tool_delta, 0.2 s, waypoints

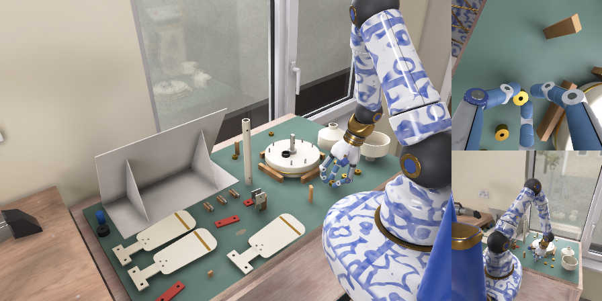R 287 677 884, -35 94 -2, -55 -19 81, 19, tips 0 -19 147, 12 7 144, -17 10 147. Base. Camera 733, -4 52 85, 100 8 0

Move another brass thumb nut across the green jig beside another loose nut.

R499500504500500500485t500504498i500500500m504495498
